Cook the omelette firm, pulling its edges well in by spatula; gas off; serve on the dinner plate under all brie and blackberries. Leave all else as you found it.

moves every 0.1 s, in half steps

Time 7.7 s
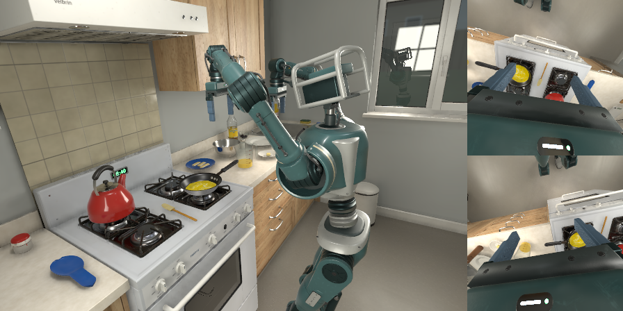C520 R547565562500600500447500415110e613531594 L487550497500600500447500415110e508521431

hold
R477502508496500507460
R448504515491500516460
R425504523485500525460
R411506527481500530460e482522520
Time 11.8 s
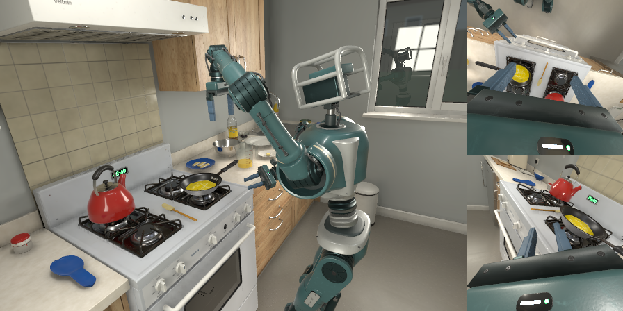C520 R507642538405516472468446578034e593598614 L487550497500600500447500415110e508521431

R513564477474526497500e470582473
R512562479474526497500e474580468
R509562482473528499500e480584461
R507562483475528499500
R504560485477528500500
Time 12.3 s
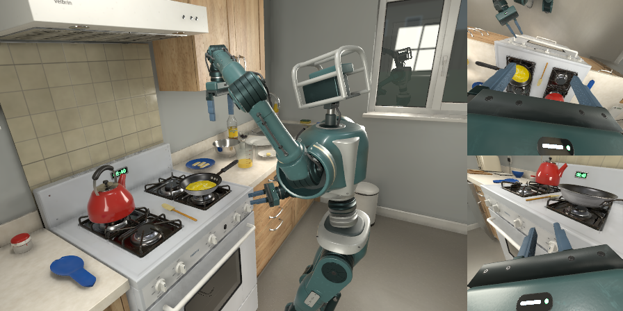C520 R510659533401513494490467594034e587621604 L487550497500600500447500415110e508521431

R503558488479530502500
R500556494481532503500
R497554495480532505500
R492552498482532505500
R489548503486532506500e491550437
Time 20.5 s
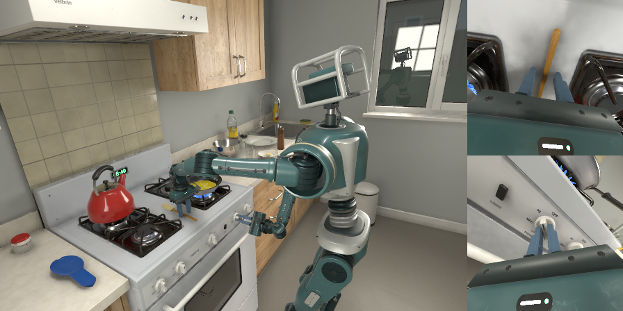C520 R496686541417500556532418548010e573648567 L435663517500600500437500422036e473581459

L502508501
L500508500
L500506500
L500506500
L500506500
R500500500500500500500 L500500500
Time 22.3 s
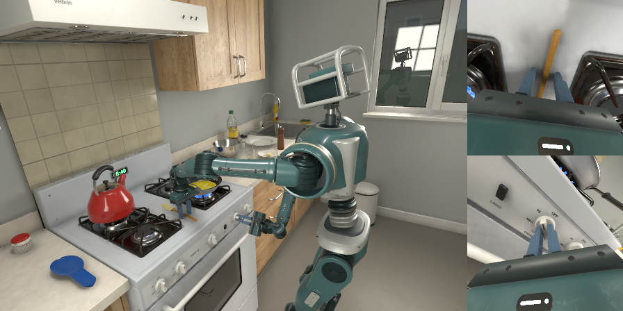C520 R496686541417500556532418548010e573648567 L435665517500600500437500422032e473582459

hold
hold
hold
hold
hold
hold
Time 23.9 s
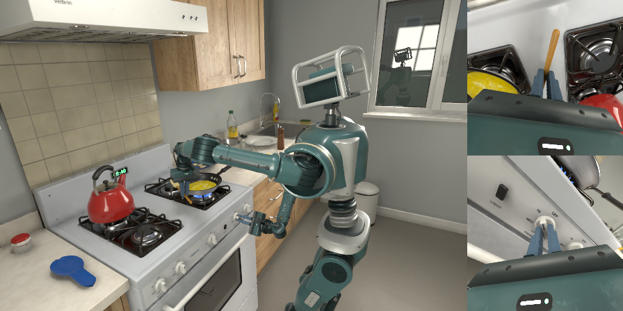C520 R496686541417500556532418548010e573648567 L437638517488599503414491451009e474566451

L503454505498534514500
L500454506498536514500
L500454506498534514500
L500454506496534513500
L500456508496534515500
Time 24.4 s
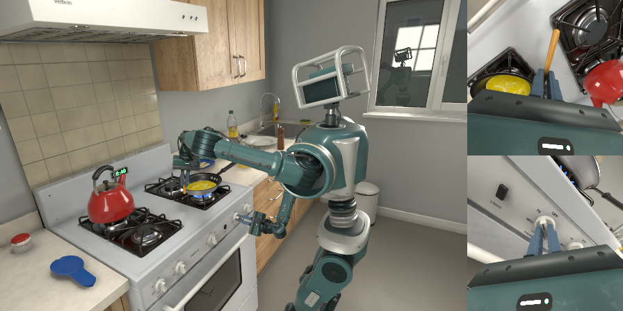C520 R496686541417500556532418548010e573648567 L438625519476597506404478482009e476560447

L497458510496532515500
L497458510494532515500
L497458510494534515500e509476496
L499458512493534517500
L497460512493532517500
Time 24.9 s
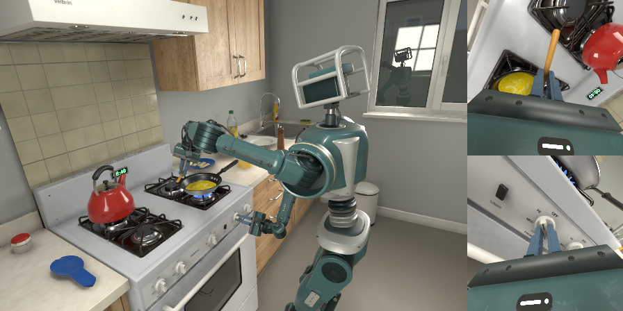C520 R496686541417500556532418548010e573648567 L437614522464593510408463513009e478554446

L497460512493532517500
L495462511493532517500
L496464513493532519500
L496466515491530518500
L496466515491530518500
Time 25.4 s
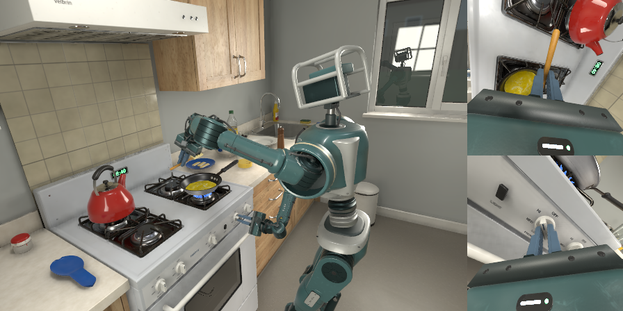C520 R496686541417500556532418548010e573648567 L436604526453587516424452542009e480551445

L496466515491532518500e509484498
L496468513490532520500e509482498
L498470514493528519500e507486498
L499482510497516512500
hold
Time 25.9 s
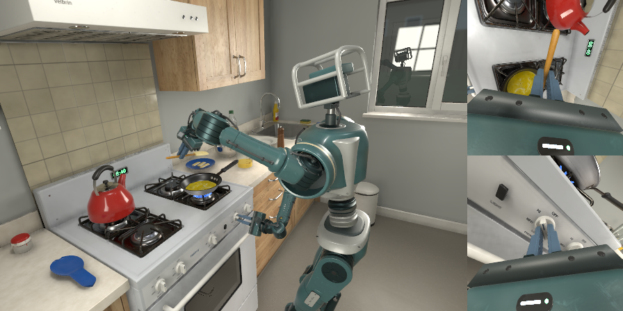C520 R496686541417500556532418548010e573648567 L435597529446581522443445561009e482547445

L500500500500500500500
hold
L499498502499502502500
L498488508495512509500
L498478514491524516500
L500474516490528520500
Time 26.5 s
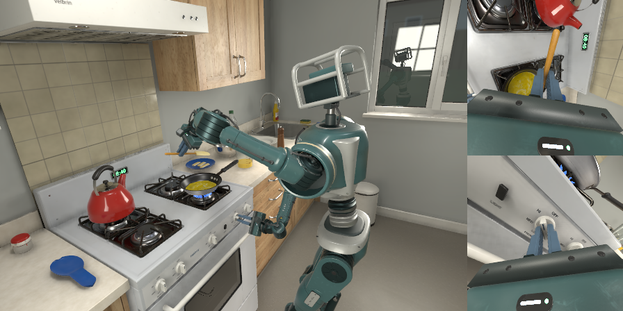C520 R496686541417500556532418548010e573648567 L435594531442577525455444570009e482546445

L500474516490528522500
L501476519490530522500
L501478519492528523500
L501480517491526524500
L503482518489526524500
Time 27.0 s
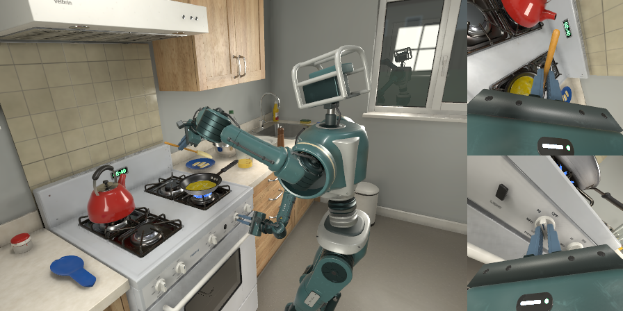C520 R496686541417500556532418548010e573648567 L435588536434567534488445583009e483545444

L505486520491526524500e507490498
L507488521491526524500
L507490519491526526500
L509490519492526527500
L511494520492524527500
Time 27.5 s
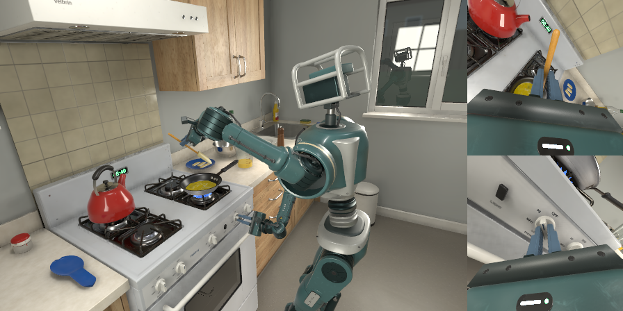C520 R496686541417500556532418548010e573648567 L437585541429553546521454586009e484543443

L513496520492524527500
L515500521494524528500
L517504519496522530500
L520506518496522530500
L524508519496522530500
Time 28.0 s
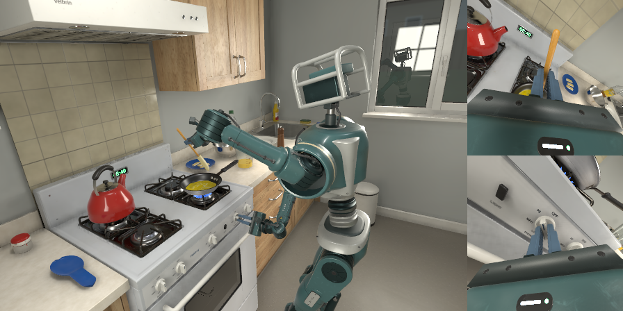C520 R496686541417500556532418548010e573648567 L442586546428536559551469580009e483545442

L526512520498520531500
L528516520500520531500
L532520519501520534500
L536524519501518534500
L541530518503516532500
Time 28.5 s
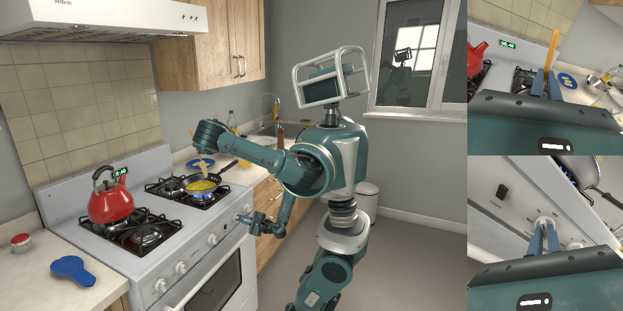C520 R496686541417500555532418548010e573648567 L451591552432515572571488569009e479552444

L543536516505516533500
L540546513506514529500
L532554511504512522500
L519550505503506513500e483558510
L506540502501502504500
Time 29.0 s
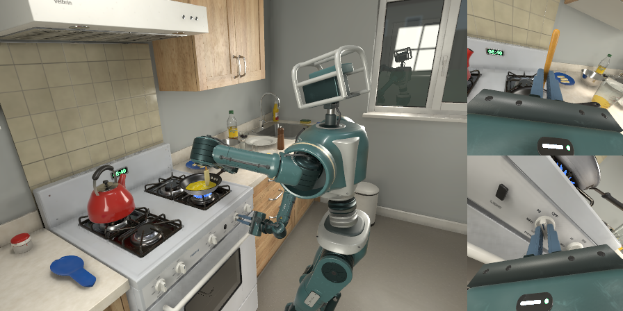C520 R496686541417500555532418548010e573648567 L459604554438500579579500562009e474566449

L498522499
hold
L500500500
hold
hold
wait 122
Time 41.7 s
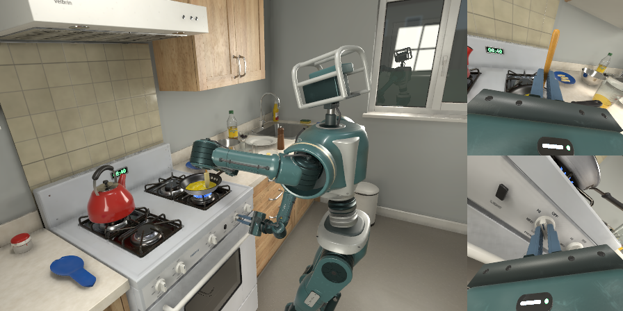C520 R496686541417500555532418548010e573648567 L459606554438500579579500562008e474569450

hold
hold
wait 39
L500502500
L501506498
L502508499
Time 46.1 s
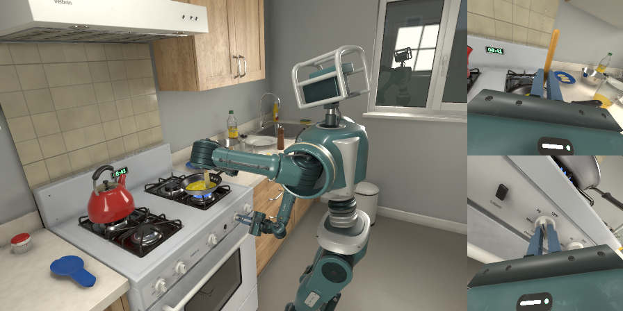C520 R496686541417500555532418548010e573648567 L459607554438500579579500562008e473569450

L502506499
L502506501
L500506500
L500506500
L500506500
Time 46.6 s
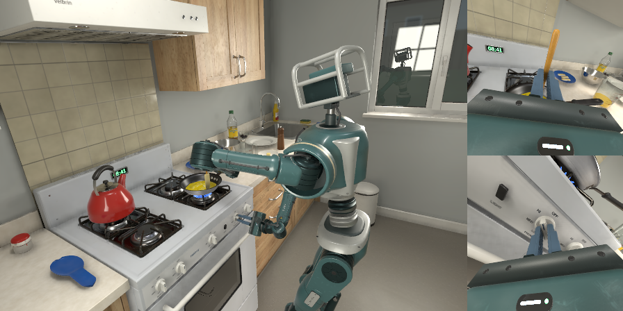C520 R496686541417500555532418548010e573648567 L459608554438500579579500562008e473570450

L500506500
L500506500
L500506500
L500506500
L500506500
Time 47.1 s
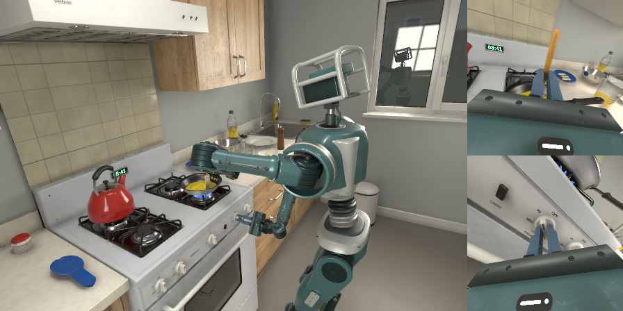C520 R496686541417500555532418548010e573648567 L459610554438500579579500562008e473572450

L500506500
L500506500
L500506500
L500506500
L500508500
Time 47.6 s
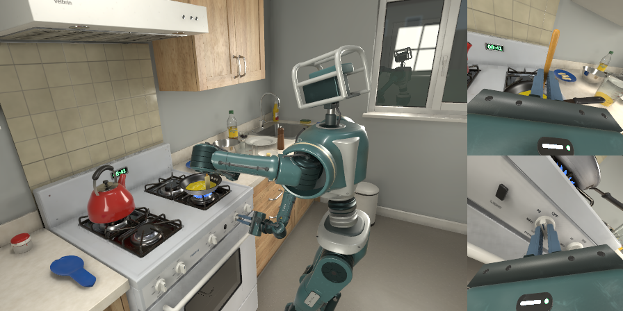C520 R496686541417500555532418548010e573648567 L459611554438499579579500562008e473573451

L500500500
hold
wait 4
L500498500
hold
L500498500
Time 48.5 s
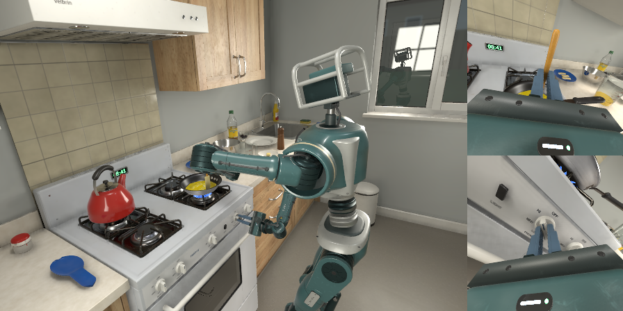C520 R496686541417500555532418548010e573648567 L459611554438500579579500562008e473572451

hold
hold
L494500507
L488502513
L487502517
L489500516
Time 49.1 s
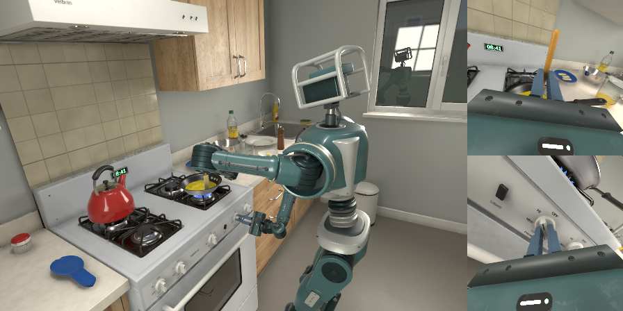C520 R496686541417500555532418548010e573648567 L457611556438500579579500562008e473573452

L489500516
L487500517
L487502517
L487502515
hold
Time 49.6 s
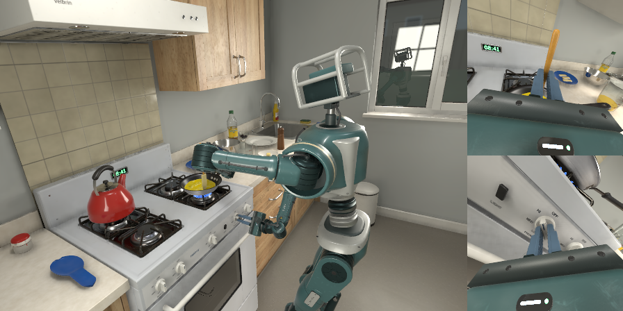C520 R496686541417500555532418548010e573648567 L454611561438500579579500562008e473574455

L498500501
L500500500
hold
L500498500
L502482499
L507464498500498500500
L520458503500490500500e508468515
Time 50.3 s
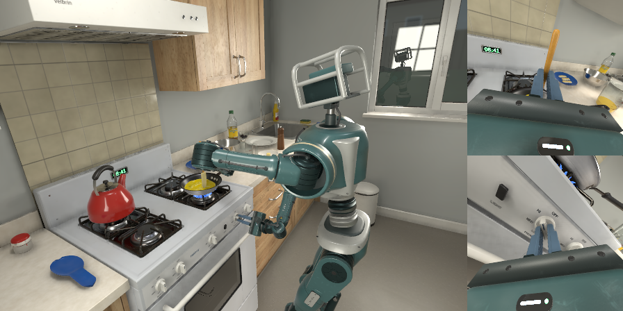C520 R496686541417500555532418548010e573648567 L454607561438500579579500562008e474571454

L532464513501482498500e515472544
L547476526501474498500
L554484530500468500500
L556490530500466500500
L555494528500468500500
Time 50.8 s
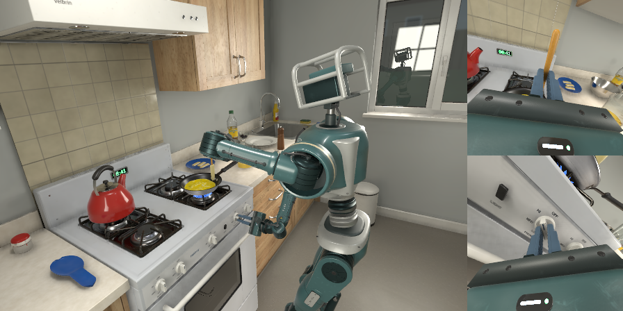C520 R496686541417500556532418548010e573648567 L466601567421500561561500579009e480568473

L539510517500478500500
L519524507
L498530499
L488528499
L484528498501500498500
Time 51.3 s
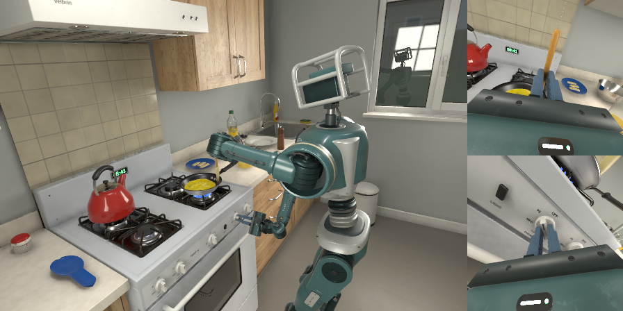C520 R496686541417500556532418548010e573648567 L470606569415499553553500585009e483573482

L482524497
L484520498
L484514498
L482508497
L478504498e498492493
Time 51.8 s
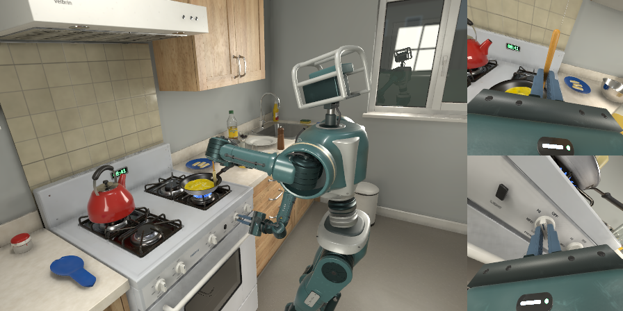C520 R496686541417500556532418548010e573648567 L466611569415500553553500585009e482576481

L476502497e498492493
L476500497e494498490
L476498495
L476500495
L476500497499500502500
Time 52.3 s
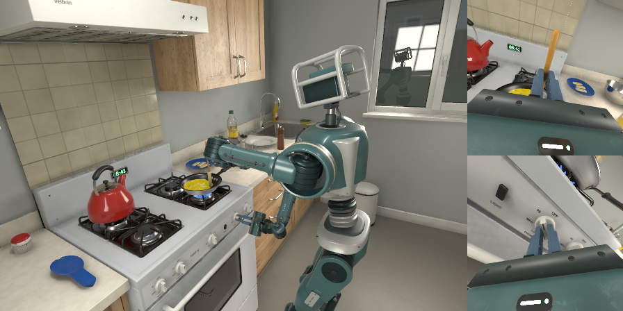C520 R496686541417500556532418548010e573648567 L459611568415500553553499585009e481575478

L476500497
L486500498
hold
L500500500
hold
L500496500
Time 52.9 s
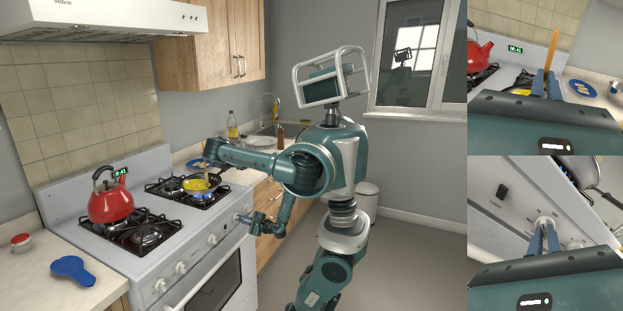C520 R496686541417500556532418548010e573648567 L456611567415500553553500585009e480575477

L504480501
L507462504500502500500
L506460514500514500500
L505468526500524500500
L502480532502532501500
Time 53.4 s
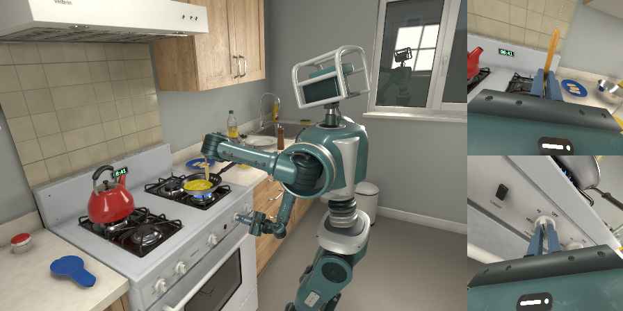C520 R496686541417500556532418548010e573648567 L457603571422500563563500578009e480570474

L502488536500536500500
L500492537499538502500
L502492538499538502500
L502494536500538500500e493502481
L502494536500536500500e493506481
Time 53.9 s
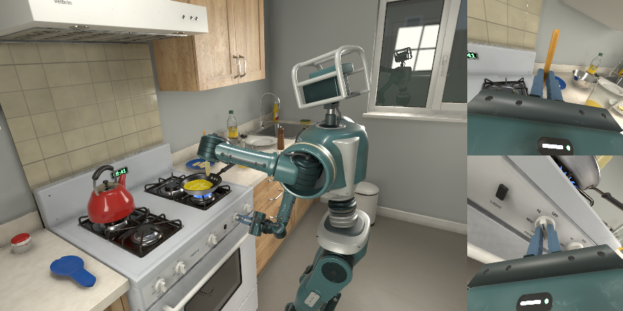C520 R496686541417500556532418548010e573648567 L457601581449500586586500551009e477570468

L502494536500536500500e492518485
L503496534500536500500e491528487
L502512523500524500500
L501530513500512500500
L499532502
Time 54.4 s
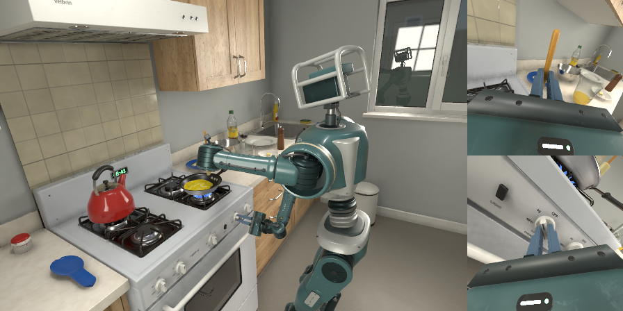C520 R496686541417500556532418548010e573648567 L458604588469500595595500531009e475578466

L494528490
L496528484
L494524484
L494520484
L494514486
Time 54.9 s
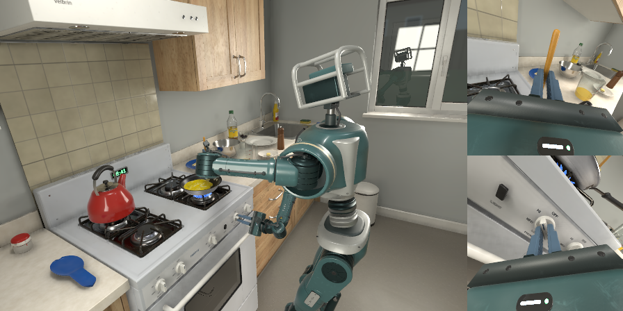C520 R496686541417500555532418548010e573648567 L457610584469500595595500531009e474583463

L492508483
L491504479
L491502479
L489500478
L489500478
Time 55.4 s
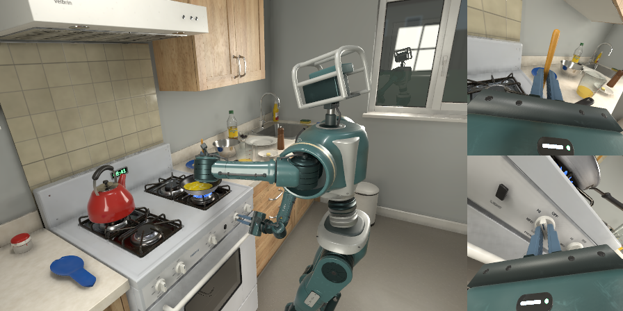C520 R496686541417500555532418548010e573648567 L454611578469500595595499531009e473584457

L490500476
L492500477e497492481
L491500479
L495500488
hold
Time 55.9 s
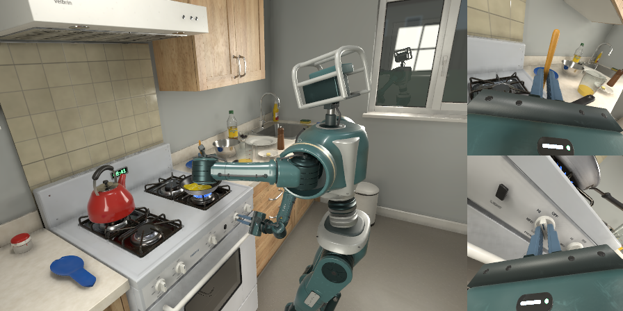C520 R496686541417500555532418548010e573648567 L452611574469500595595499531009e472584452

hold
hold
L499482502
L498462506499498502500
L487458515499490502500
L473466523500482500500
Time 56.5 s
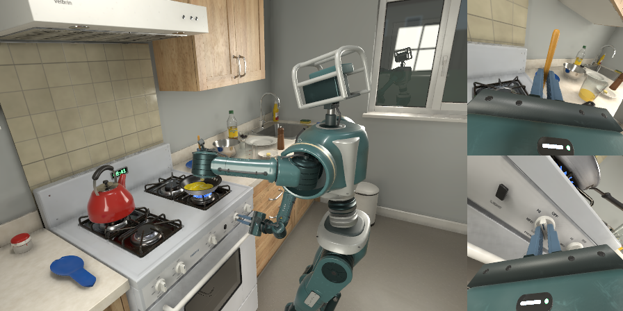C520 R496686541417500556532418548010e573648567 L450604576464499593593500536009e473579454

L456476529501474498500
L448484531501468498500
L445488532500466500500
L446492529500468500500e523488565
L463508521500480500500e518500549
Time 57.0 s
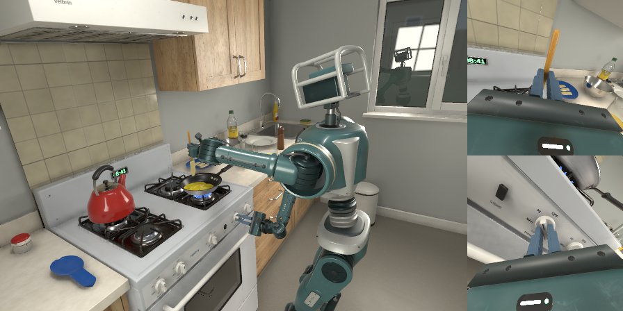C520 R496686541417500556532418548010e573648567 L436601584440499580580500560009e477574470

L483526510500490500500
L497532497
L507528491
L512526487
L512522487
